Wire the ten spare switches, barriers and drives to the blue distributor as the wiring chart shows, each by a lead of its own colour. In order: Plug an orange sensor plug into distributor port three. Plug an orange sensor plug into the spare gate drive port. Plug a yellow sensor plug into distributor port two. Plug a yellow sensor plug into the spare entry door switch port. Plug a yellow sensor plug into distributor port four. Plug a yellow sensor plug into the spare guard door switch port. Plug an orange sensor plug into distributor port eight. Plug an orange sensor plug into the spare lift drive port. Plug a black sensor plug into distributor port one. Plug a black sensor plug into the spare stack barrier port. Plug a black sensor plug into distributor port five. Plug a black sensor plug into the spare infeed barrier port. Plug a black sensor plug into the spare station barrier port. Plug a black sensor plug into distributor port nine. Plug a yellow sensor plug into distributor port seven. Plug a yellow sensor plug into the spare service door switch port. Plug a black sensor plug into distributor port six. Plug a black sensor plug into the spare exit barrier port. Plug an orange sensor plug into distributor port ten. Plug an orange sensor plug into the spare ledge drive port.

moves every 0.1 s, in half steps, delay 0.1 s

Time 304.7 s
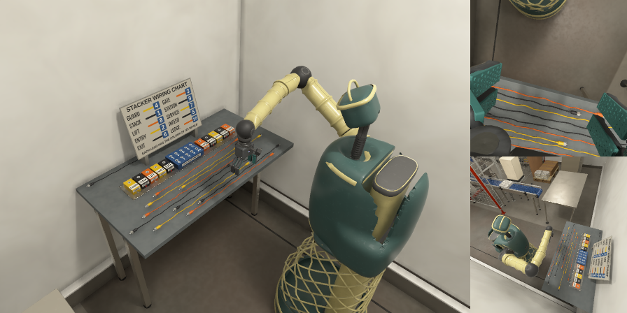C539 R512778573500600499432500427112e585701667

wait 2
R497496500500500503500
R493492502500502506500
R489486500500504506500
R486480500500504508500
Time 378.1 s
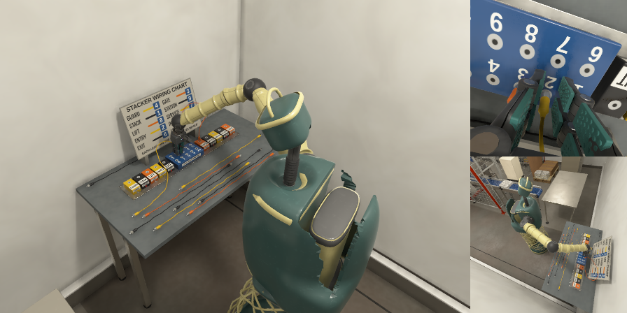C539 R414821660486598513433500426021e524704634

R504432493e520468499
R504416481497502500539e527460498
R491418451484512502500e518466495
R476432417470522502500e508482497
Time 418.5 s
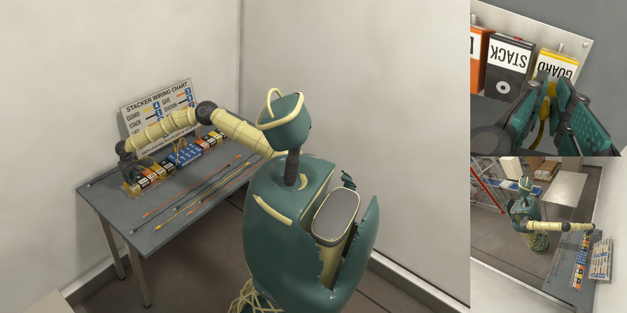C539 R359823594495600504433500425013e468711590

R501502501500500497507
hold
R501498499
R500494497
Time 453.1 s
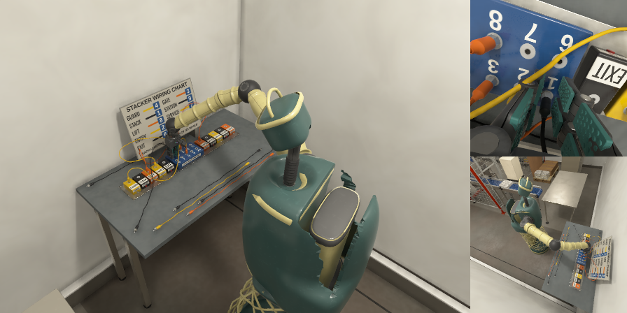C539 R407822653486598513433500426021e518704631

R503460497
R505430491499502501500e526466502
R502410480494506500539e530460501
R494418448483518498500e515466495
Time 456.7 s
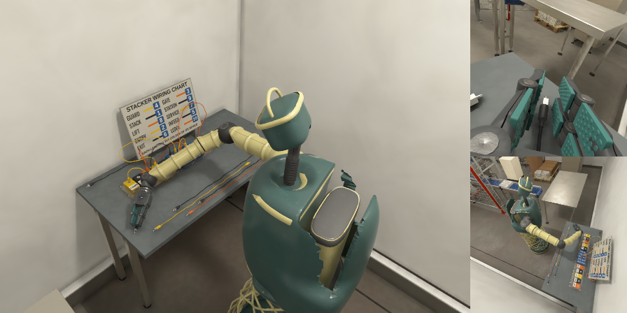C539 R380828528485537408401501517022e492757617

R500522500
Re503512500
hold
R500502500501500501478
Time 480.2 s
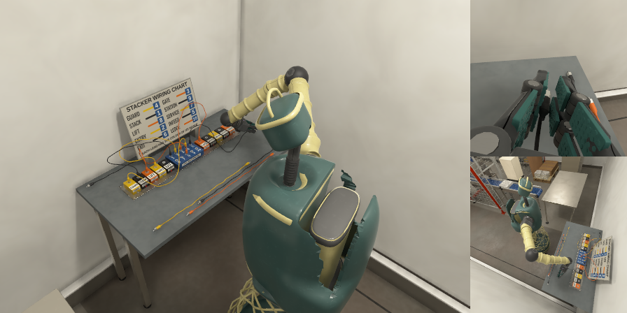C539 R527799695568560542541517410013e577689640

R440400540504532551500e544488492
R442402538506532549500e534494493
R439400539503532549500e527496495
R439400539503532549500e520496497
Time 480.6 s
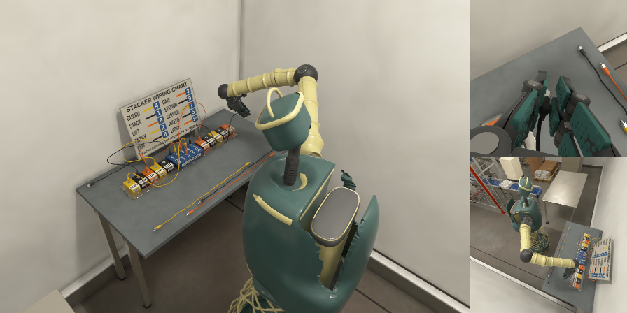C539 R514777704549582529508529405013e586686638

R440400540504532551500e514494497
R439400541504532551500e510494495
R437402540504532551500e504496498
R435410540504532551500e500498500
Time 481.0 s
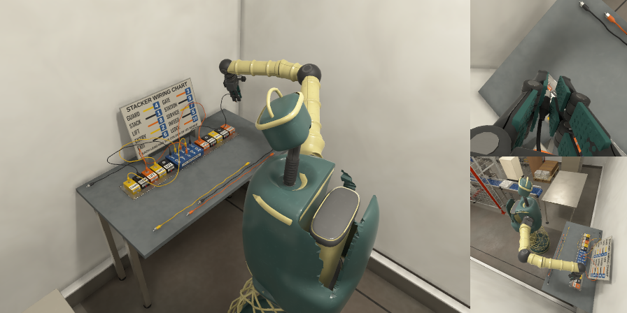C539 R500755713521596521473526407013e589685637

R428440547504532551500e489504503
R422476553506532549500e479518511
R421526555504530545500e481534515
R431572547504524539500e488546519
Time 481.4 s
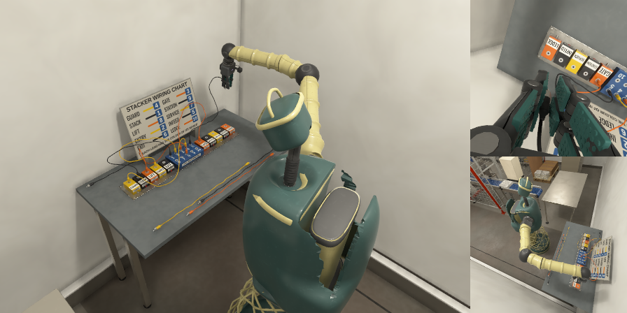C539 R487741721493598520446514417013e586686638

R463606525504514525500e505548518
R493626502e517546514
R510632490503500503500e522546512
R511634486e517546511
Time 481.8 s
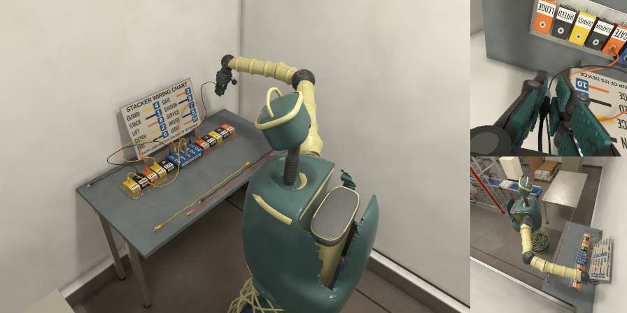C539 R476761730474594524432500426013e585695641

R508634486e506544511
R508632486e502542510
R510618487
R510600490
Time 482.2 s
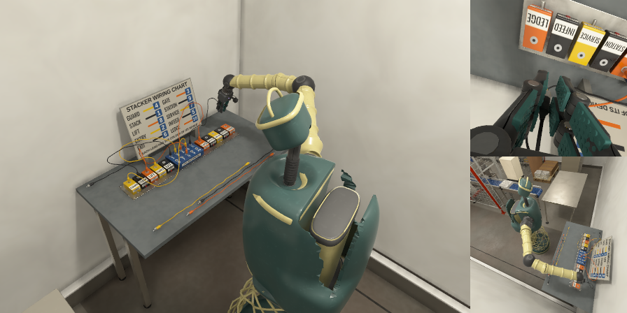C539 R478790728474593525432501426013e586705644

R507574490
R504546493
R503522494
hold
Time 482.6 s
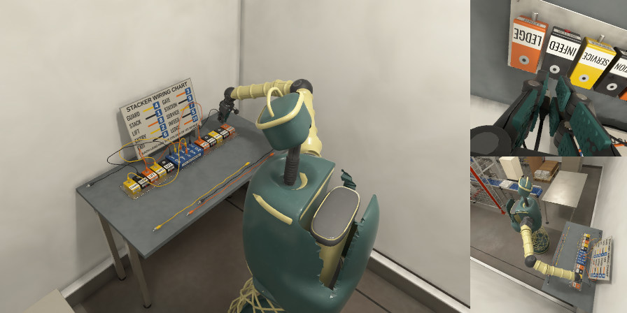C539 R479807727474593525432501426013e584709645

hold
hold
hold
hold
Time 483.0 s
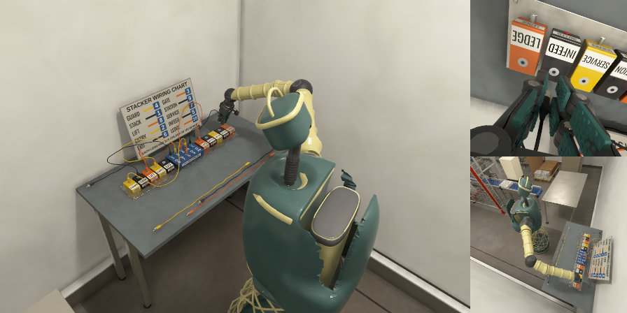C539 R479808726474593525433501426013e584710645

R494522495
R488544492e485520505
R491550495
R499540499
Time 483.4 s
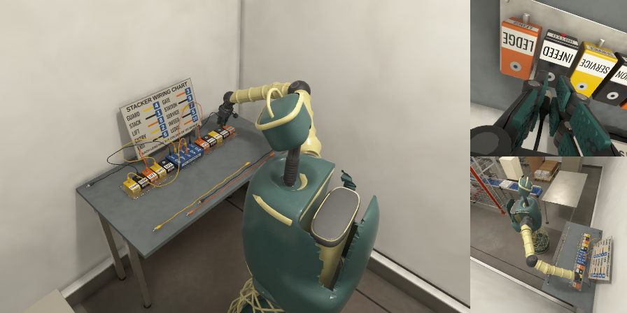C539 R478814725474593525432501426013e582712646

R500524497
R498514496
R498508496
R500504497497500497500
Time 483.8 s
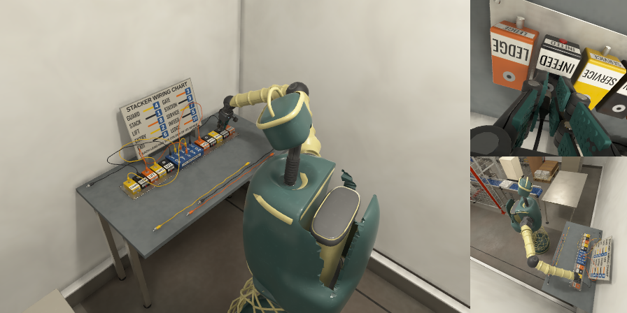C539 R478820726474593525432501426013e580714646

R501500496493500493500
R501500496490500488500
R501502496485500483500
R501502496484500482500
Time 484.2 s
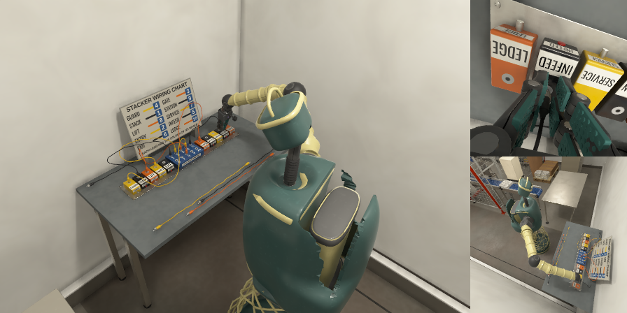C539 R478820725480596520432501426014e576714647

R503506497
R503512500496500496500
R503514500
R503514500
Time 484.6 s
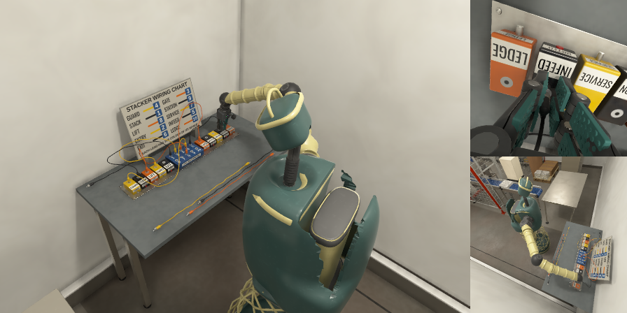C539 R478821725485598514433500426013e571715647

R501516501
R501520501
R501520501
hold
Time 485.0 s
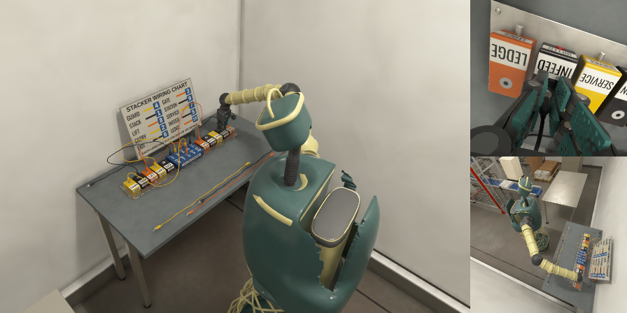C539 R478822725485598514432501426013e570716647

hold
R503506500
R503500500499500499510
R503498500499500499507
R501496499
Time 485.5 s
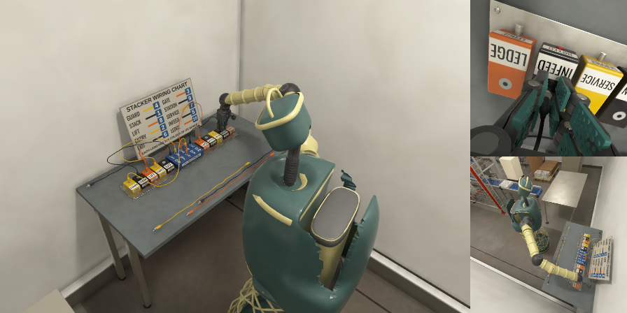C539 R478822726485598514433500426015e570716647

hold
R499494499
R500478497e508496500
R501458496e516486498
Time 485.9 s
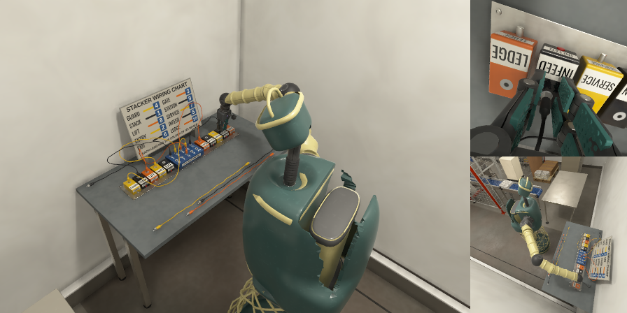C539 R478822726486598513433500426021e570716647

R503430491e523472497
R498410482499504499521e524460492
R475410457493520499500e504452490
R448422429487538499500e481448488
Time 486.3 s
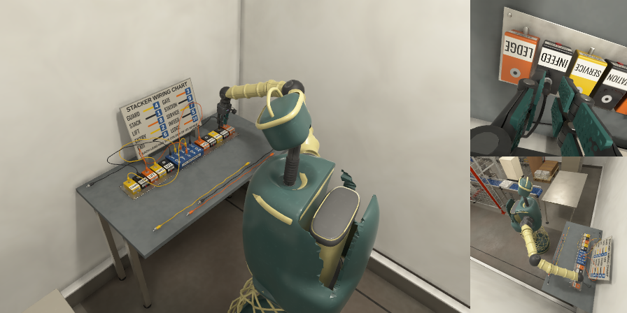C539 R478808724486598513432500427023e575710646

R428440410483548498500e461454488
R419456399480552498500e450462489
R415464395480554498500e443466488
R415464395482556499500e444466486
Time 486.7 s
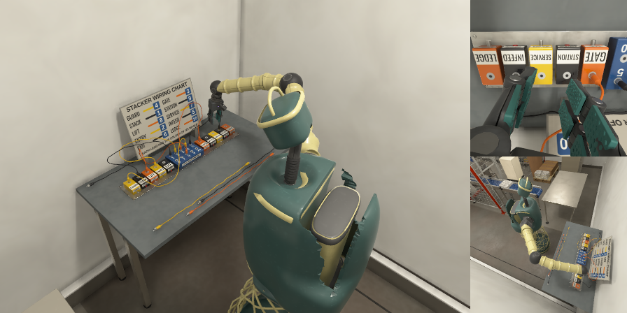C539 R465795707490599505412493454042e568699643

R416468396480556501500e446470485
R421468400479556499500e447472483
R422470405479556499500e449472482
R421470403480556501500e449472482
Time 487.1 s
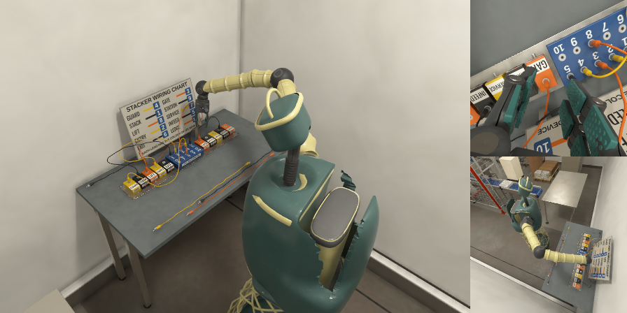C539 R447787684491599495401491496042e556691639

R416468399480554501500
R415466395480552501500
R416470396480548503500e451476479
R416476399480542503500e457484481
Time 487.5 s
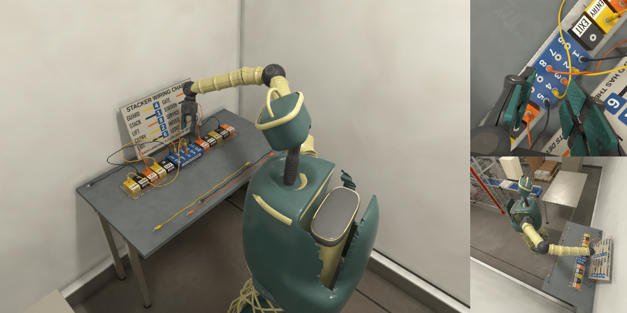C539 R432781665488598486406493533042e545684634

R417482402482536505500e454488482
R414488399483528509500e456490480
R411494396486520512500e454498482
R412496398486514512500e451504484
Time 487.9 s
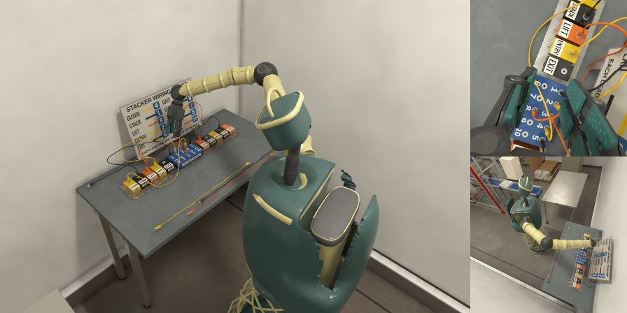C539 R412776640479595477421498562042e534680629

R412502401486506515500e450510486
R412508401489500517500e450516486
R412512401489500517500e447522486
R411508399489500517500e446524485
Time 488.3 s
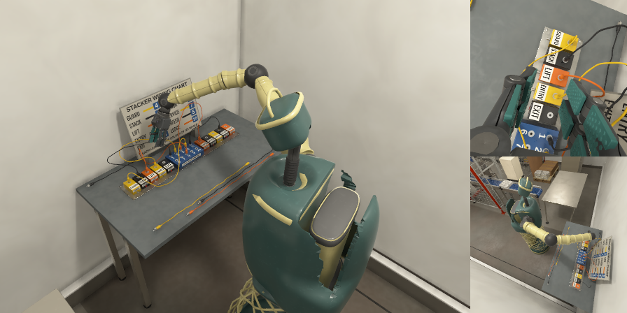C539 R393776618469590470425497566042e523682625

R412506398491498519500e443528485
R411508399491498519500e443530482
R412510401491500519500e440532479
R412510401492500517500e438534475
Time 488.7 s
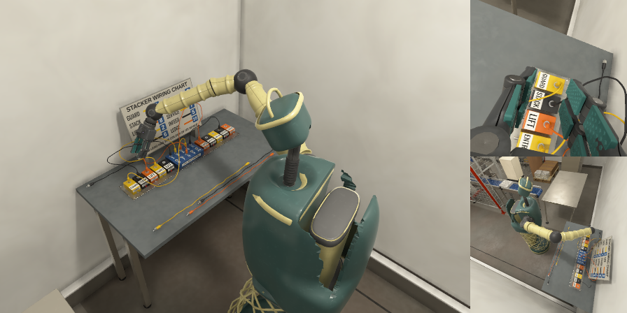C539 R374777596459583463425493566042e510687621

R411508399491498516500e435536469
R412508398492498514500e432536464
R414510399493500513500e429534458
R415510401495500511500e428534451
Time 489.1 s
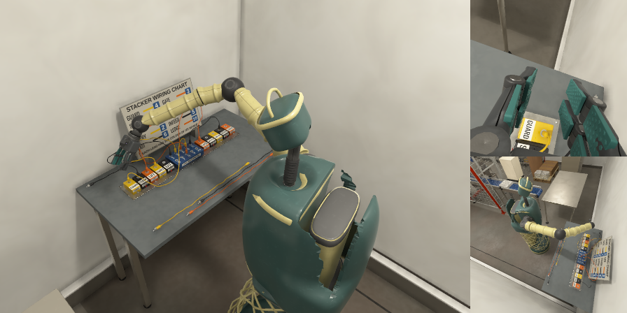C539 R355779575451576457426489566042e495694613

R424508409496500510500
R436508423497500509500
R453504445497500506500
R471504464497500506500
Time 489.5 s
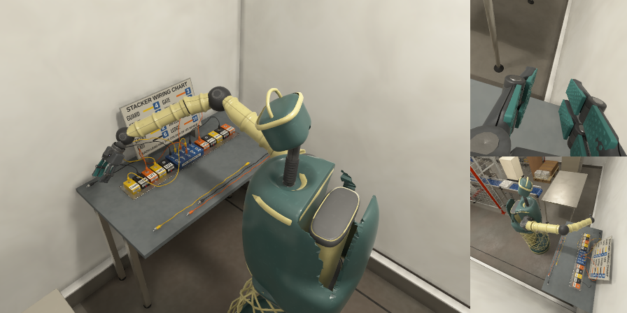C539 R338780555447571455426487566042e481700602

R485502481
hold
hold
hold
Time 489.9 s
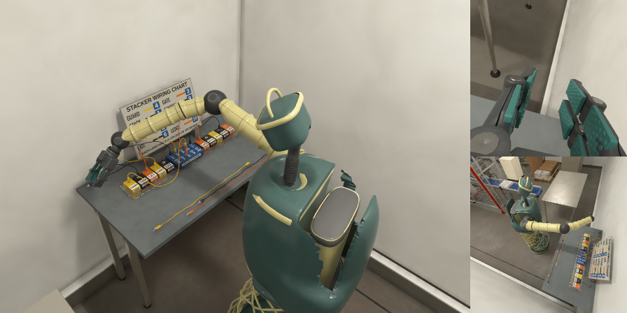C539 R334781550445570454427486567042e477702599

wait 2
R500500503
hold
R500500500
hold
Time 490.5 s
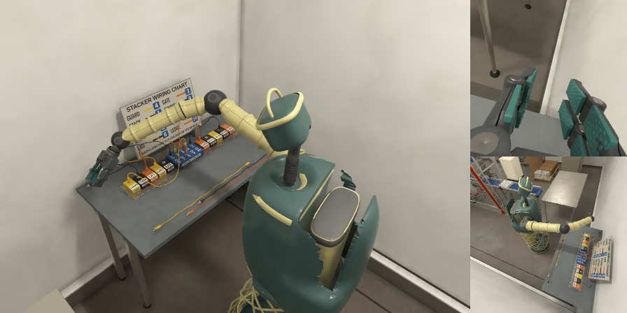C539 R334781550445570454427486567042e478702599

hold
B503500500
B514500500
R499502501 B527500500
B537500499
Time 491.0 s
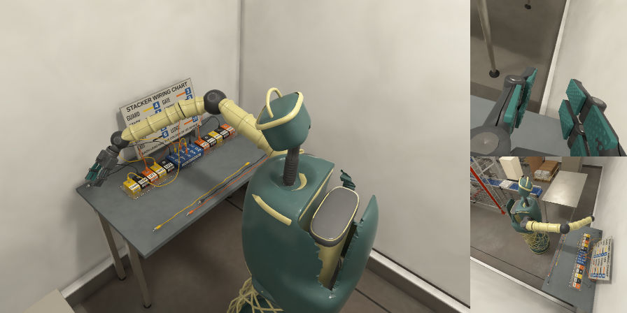C539 R333780551445569454427485567042e475702601

B544500499
B545500499
B541500500
B532500500
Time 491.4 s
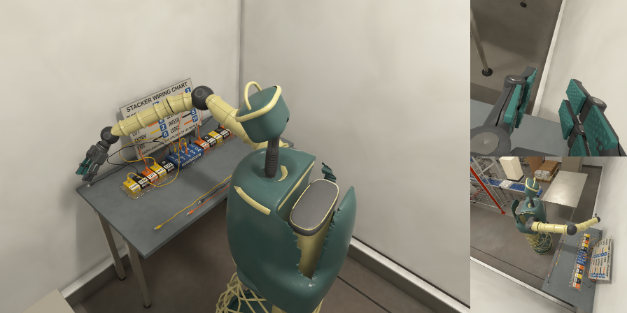C539 R317781562445570454427486567042e460702611

B519500500
hold
hold
hold
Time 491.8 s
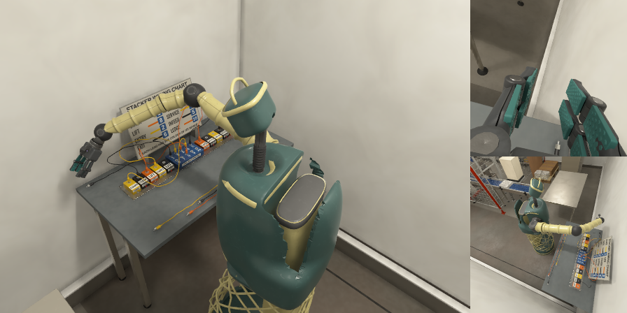C539 R309782567445570454427486567042e453702616

hold
hold
hold
hold
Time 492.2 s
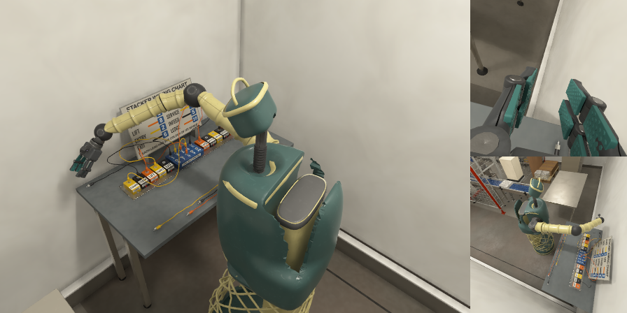C539 R309782567445570454427486567042e453702616

hold
hold
R493512507
R483522515
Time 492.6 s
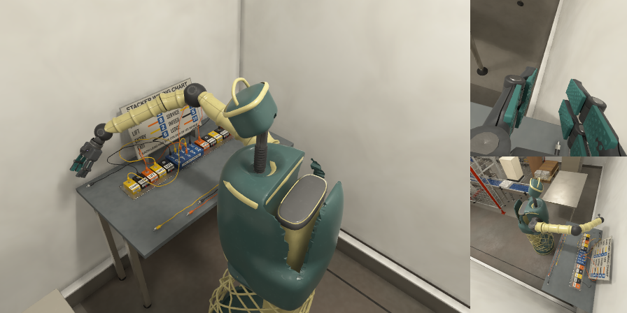C539 R309781567445570454427486567042e453702616

R474538525
R466554534
R456568541
R450576547
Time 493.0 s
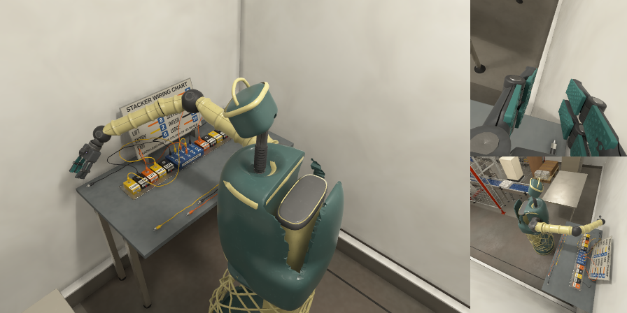C539 R304789572445570454427486566042e449711614

R452582551501500501500e464608471
R458584551e469606466
R476576546
R493562537
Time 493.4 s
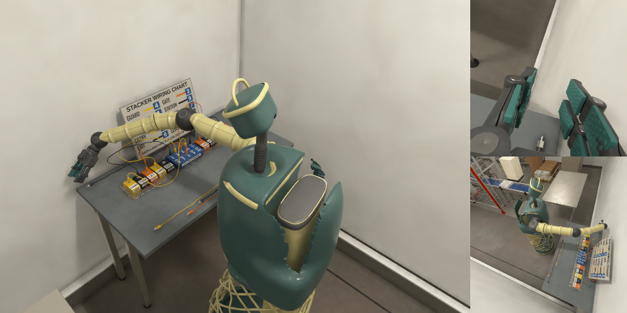C539 R294807583446570453426486566042e441734607

R502546527
R503530517
R500514508
hold
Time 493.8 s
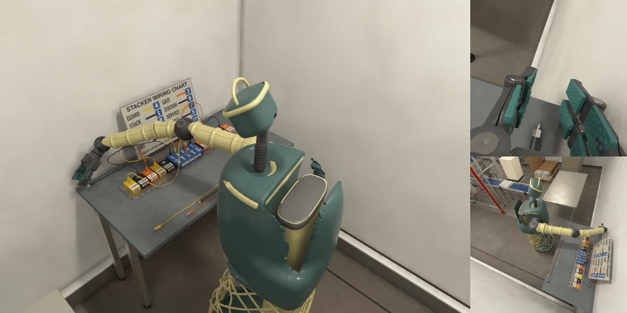C539 R293818590445569454426486566042e439744605

R500498500
hold
hold
hold
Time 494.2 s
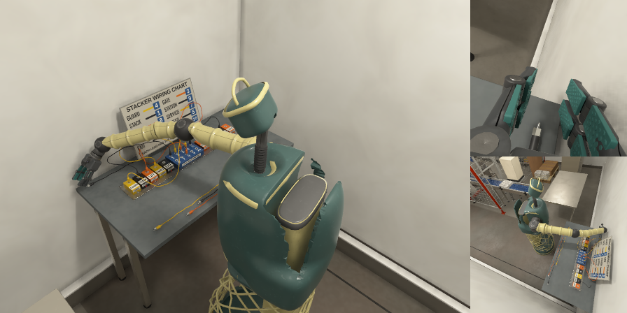C539 R293818590445570454427485566042e439744605

R501504501503500497482
R502508504508502494500
R502514510512504490500
R503518514517504485500
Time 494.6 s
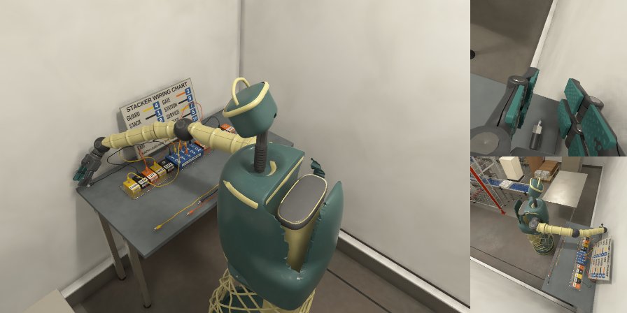C539 R293819591446572456427485566028e439743604

R503522517521504481500
R505524521523504478500
R511522524522504480500
R515520525518504484500
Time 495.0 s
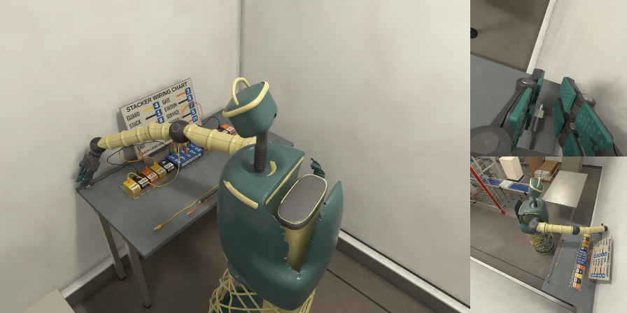C539 R294825595455584469427485566024e434742595

R515520525511504491500
R515522517
R509522508
R503520503
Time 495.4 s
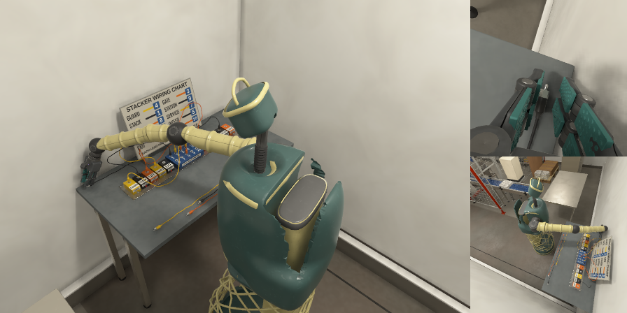C539 R297829599461589477427485567024e433742593

R500512497
hold
hold
R500500500500500500476
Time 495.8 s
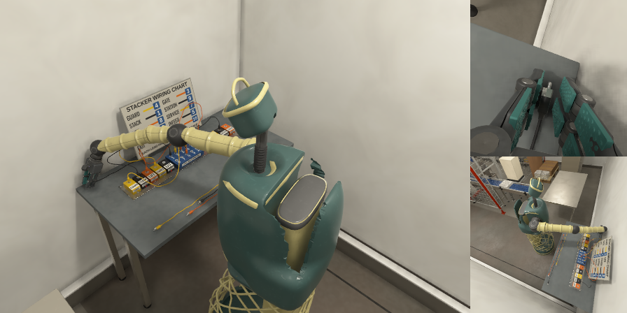C539 R297832600461589477427485567024e432744592

R500500500
hold
hold
hold
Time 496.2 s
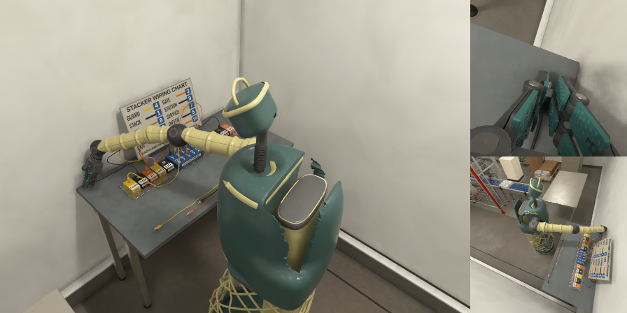C539 R297832600461589477427485567012e432744592

hold
R491482489
R484462476
R473434458
R465414447
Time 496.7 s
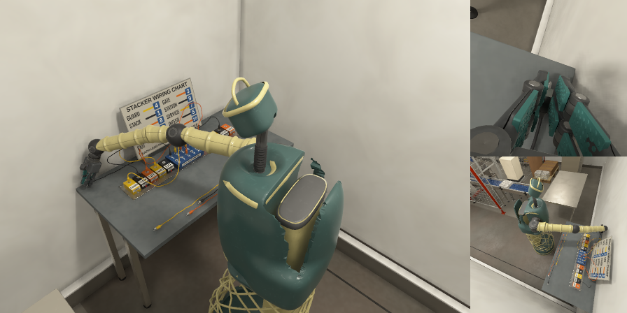C539 R296830598461589477427485567012e431742591

R462392442501500501500e482452461
R466376446504500504500e488432475
R479362458509500505500e504400490
R492354473512500508500e519380507
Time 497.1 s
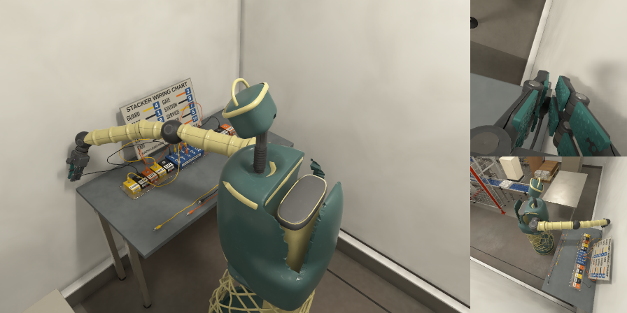C539 R288806585460589479427483567012e428731583

R504352484513500512500e529368516
R511354494513500512500e537368513
R514352497514502511500e538376503
R513352495516502512500e538386492
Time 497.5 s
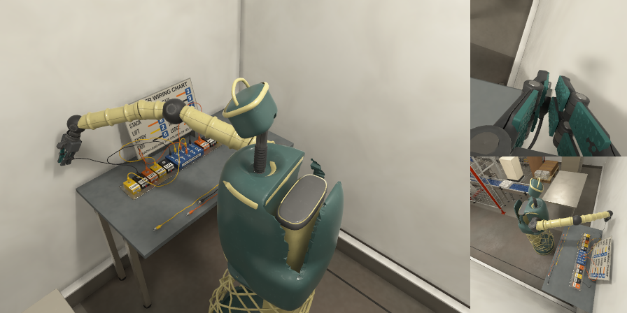C539 R288774581452587488430470565012e434702585

R513352495516500512500e539394485
R513352495516500512500e539402479
R513352495516502512500e537410475
R513352495516502512500e536418471
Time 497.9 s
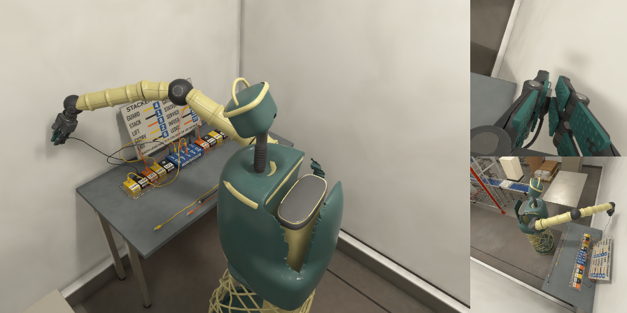C539 R290745581445583497433458561012e442678582

R513352495516502512500e536424468
R513352495516502512500e534430466
R514352494516502512500e533438465
R513354495516502512500e530446465
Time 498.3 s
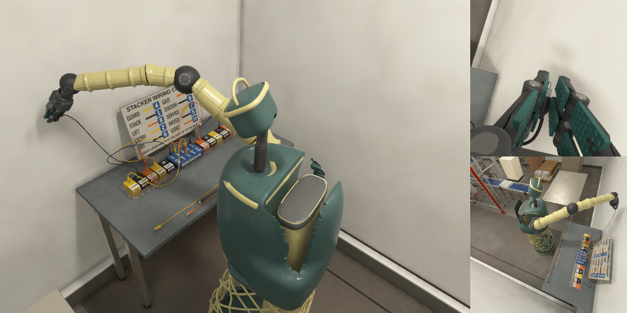C539 R294708580436576509440443556012e451661576

R511368494514502511500e525456468
R510390495513500510500e520466473
R507420498509500508500e515476478
R504448498506500505500e508486486
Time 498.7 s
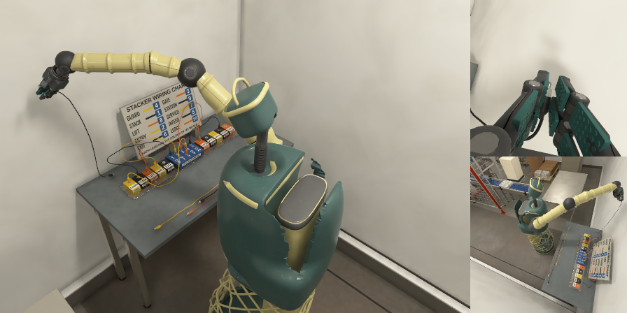C539 R297679579430569518445432549012e456651569

R500474500e503494494
Re500498497
hold
hold
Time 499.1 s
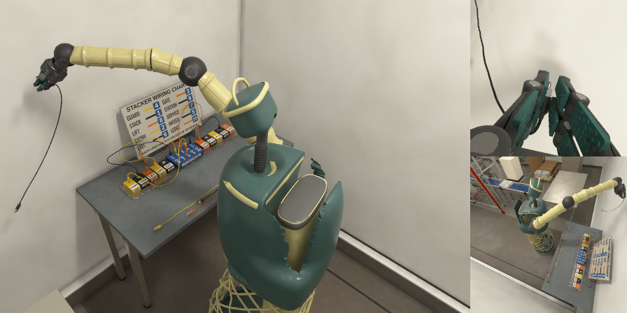C539 R297672579428567519447430548012e457649567

hold
hold
B492500500
B479500500
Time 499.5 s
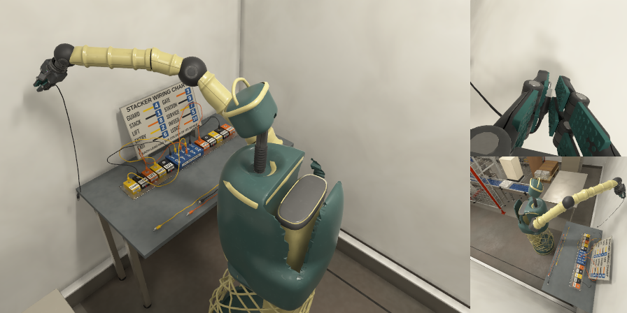C539 R297672579428567519447430548012e457649567

R508492494501500501500 B465500500
B454500500
B447500500
B443500500
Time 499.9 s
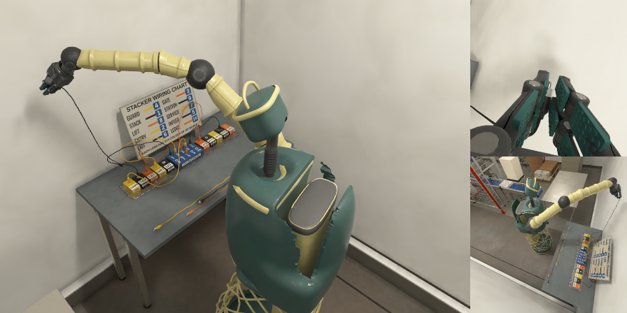C539 R308673571428567519447430548012e470649559

B444500500
B451500500
B460500499
B472500499
